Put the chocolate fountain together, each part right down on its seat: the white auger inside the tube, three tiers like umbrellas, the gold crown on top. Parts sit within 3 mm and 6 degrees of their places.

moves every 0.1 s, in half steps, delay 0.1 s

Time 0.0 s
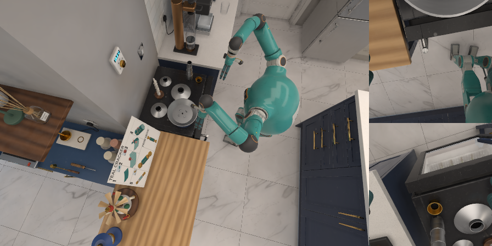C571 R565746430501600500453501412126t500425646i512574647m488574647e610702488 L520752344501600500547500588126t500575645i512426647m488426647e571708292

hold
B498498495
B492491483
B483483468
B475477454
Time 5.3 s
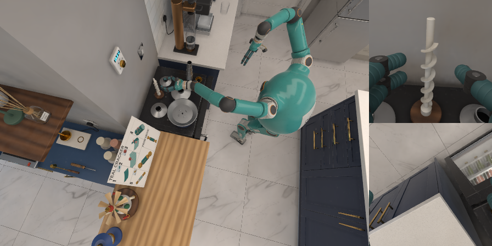C571 R609746456501600500430501428126t500425646i512574647m488574647e668702500 L452764417404517522522500598051t500535646i512467647m488467647e554723353

L468508506t500494498i500505499m500505499e488524519
L468506506t500498500i500501500m500501500e490522519
L470506505t500494500i500504500m500504500
L472504505t500498500
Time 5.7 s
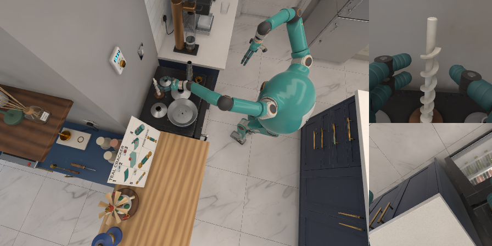C571 R609746456501600500430501428126t500425646i512574647m488574647e668702500 L445766418404517522522500598041t500530645i512471646m488471646e552727357

L475504506t500498500
L477504506500498500500t500495499i500505499m500505499
L477504506t500499500i500501500m500501500
L481504505t500496499i500503499m500503499
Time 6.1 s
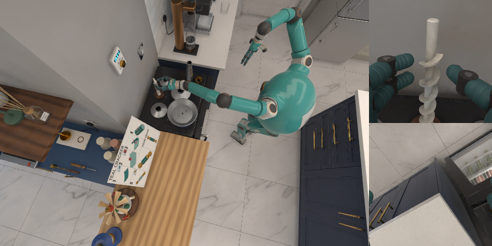C571 R609746456501600500430501428126t500425646i512574647m488574647e668702500 L440767419404517521521500598033t500525645i512475646m488475646e551730363

L484504504t500496501i500504501m500504501e497516511
Le496512501
Lt500497501
Lt500495500i500505500m500505500
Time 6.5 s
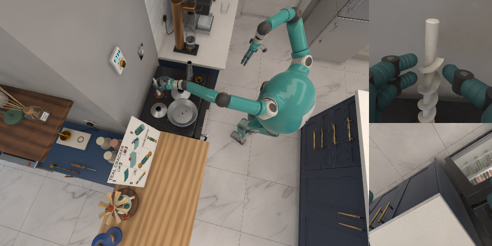C571 R609746456501600500430501428126t500425646i512574647m488574647e668701500 L437767420404517521521500598026t500521646i512478647m488478647e551733366

L500500500t500494500i500506500m500506500
Li500506500m500506500
Lt500495500i500506500m500506500
Lt500495500i500506500m500506500
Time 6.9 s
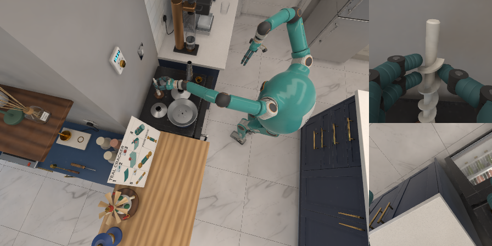C571 R609746456501600500430501428126t500425646i512574647m488574647e668702500 L437767420404517521521500598015t500516646i512484647m488484647e551733366

Lt500495500i500506500m500506500
Lt500497500i500506500m500506500
Lt500497499i500502499m500502499
Lt500494497i500504498m500504498
